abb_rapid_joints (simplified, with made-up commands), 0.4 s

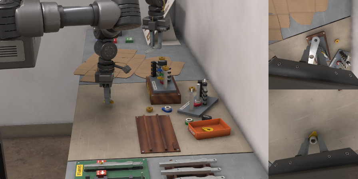R joints 90 -9 -115 102 -65 -5 30, 382 31 35, 0 0 -100, -17 -98 0, 30. L joints 111 18 -128 79 -63 25 24, 615 231 187, 0 0 -100, 81 -58 0, 23. Torso joints 749. Base. Camera 279 -1619 730, 12 92 -37, 99 -13 -2
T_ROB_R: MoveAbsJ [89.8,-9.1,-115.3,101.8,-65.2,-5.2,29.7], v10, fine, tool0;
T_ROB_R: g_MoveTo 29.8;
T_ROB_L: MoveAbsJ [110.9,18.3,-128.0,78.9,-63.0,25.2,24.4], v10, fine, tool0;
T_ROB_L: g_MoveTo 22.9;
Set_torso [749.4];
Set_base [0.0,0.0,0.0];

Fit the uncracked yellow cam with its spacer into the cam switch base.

T_ROB_R: MoveAbsJ [94.3,-6.6,-113.5,98.1,-65.6,1.0,24.0], v150, fine, tool0;
T_ROB_R: g_MoveTo 23.1;
T_ROB_L: MoveAbsJ [111.1,18.4,-128.0,78.9,-63.0,25.3,24.4], v10, fine, tool0;
T_ROB_L: g_MoveTo 13.1;
Set_base [-0.1,0.0,0.0];
